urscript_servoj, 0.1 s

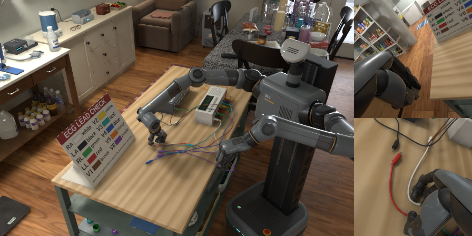R joints 85 59 -115 51 -69 87 -5, 583 -423 2, 25 -13 -96, -95 -20 -22, 11, tips 17 27 107, 26 65 109, 6 44 75, -13 40 67. L joints 81 80 -60 116 84 -54 30, 613 140 297, 17 -10 -98, -83 51 -20, 0, tips 16 -41 122, 24 -52 125, 6 -51 125, -13 -52 121. Torso joints 569. Base. Camera 1285 767 1129, -48 -67 -57, -81 59 0
servoj([1.4822, 1.0278, -2.0013, 0.8963, -1.2083, 1.5261, -0.0882]) # right
rq_move(226) # right
set_thumb([0.017, 0.027, 0.107]) # right
set_index([0.026, 0.065, 0.109]) # right
set_middle([0.006, 0.044, 0.075]) # right
set_ring([-0.013, 0.040, 0.067]) # right
servoj([1.4105, 1.3948, -1.0484, 2.0279, 1.4583, -0.9435, 0.5306]) # left
rq_move(255) # left
set_thumb([0.016, -0.041, 0.122]) # left
set_index([0.024, -0.052, 0.125]) # left
set_middle([0.006, -0.051, 0.125]) # left
set_ring([-0.013, -0.052, 0.121]) # left
set_torso([0.569])
set_base([0.000, 0.000, 0.0000])

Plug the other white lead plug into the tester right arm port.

servoj([1.4474, 0.9280, -1.9880, 0.7237, -1.1891, 1.5471, -0.1540]) # right
set_index([0.026, 0.066, 0.110]) # right
set_middle([0.006, 0.044, 0.074]) # right
set_ring([-0.013, 0.040, 0.066]) # right
servoj([1.4118, 1.3892, -1.0497, 2.0221, 1.4586, -0.9451, 0.5290]) # left
set_thumb([0.016, -0.042, 0.121]) # left
set_index([0.024, -0.050, 0.125]) # left
set_middle([0.006, -0.050, 0.124]) # left
set_base([0.000, 0.000, 0.0003])
